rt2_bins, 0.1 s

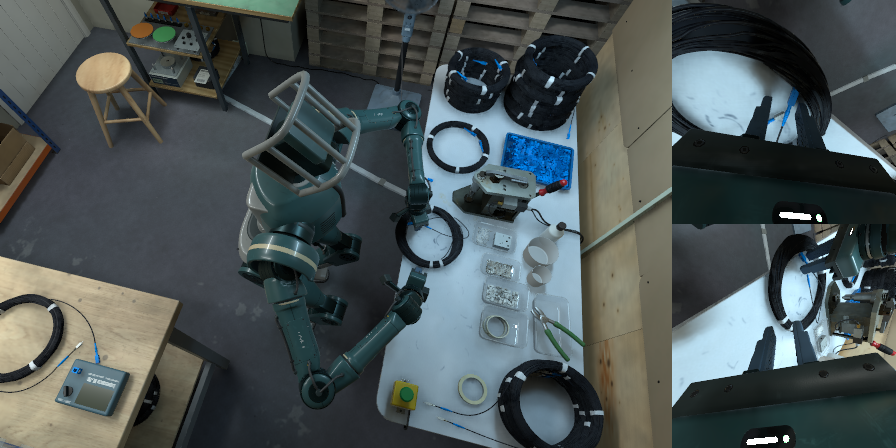R 414 -82 866, 12 74 -66, 10 66 75, 24. L 391 147 773, 13 6 -99, -47 89 -1, 32. Base. Camera 276 -542 2053, -11 43 -90, 97 24 0

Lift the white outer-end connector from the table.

0 128 128 128 128 128 128 200 128 128 140 128 128 132 180 128 128 128
